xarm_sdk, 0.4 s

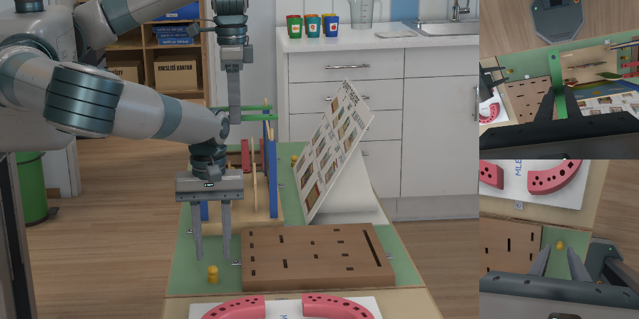R 446 -347 41, 0 1 -100, -100 0 0, 41. L 501 -89 247, 0 1 -100, 4 100 1, 23. Base. Camera 501 -1658 660, 0 95 -31, 100 -2 -4
right.set_servo_cartesian([446.4, -347.4, 40.9, 179.8, 0.4, -90.2])
right.set_gripper_position(273)
left.set_servo_cartesian([501.3, -89.1, 247.1, 179.2, 0.1, 177.9])
left.set_gripper_position(151)
base.move(0.0, 0.0, 0.0)

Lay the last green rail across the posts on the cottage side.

right.set_servo_cartesian([446.5, -346.6, 41.3, 179.8, 0.4, -90.2])
left.set_servo_cartesian([502.0, -99.1, 235.1, 179.9, 0.1, 179.7])
left.set_gripper_position(0)
base.move(-0.1, -0.1, 0.0)
